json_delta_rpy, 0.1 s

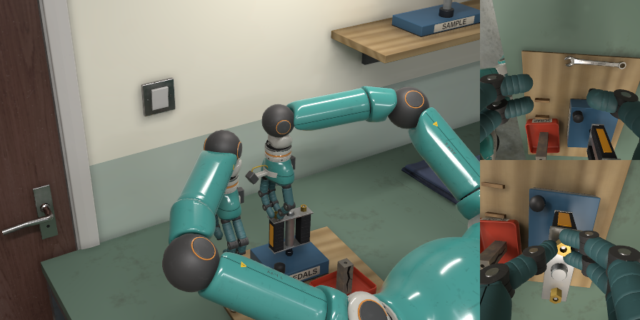R 486 36 1058, -1 1 -100, 100 -8 -1, 2, tips 0 -10 145, 12 8 146, -12 10 146. L 437 234 1082, 0 1 -100, 97 -26 0, 46, tips 0 32 129, 12 -31 131, -12 -31 131. Base. Camera -500 986 1962, 67 -57 -49, -65 -76 -1

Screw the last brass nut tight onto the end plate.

{"right": {"rotation": {"roll": -0.2, "pitch": 0.0, "yaw": -12.9}, "grip": 0.00}}
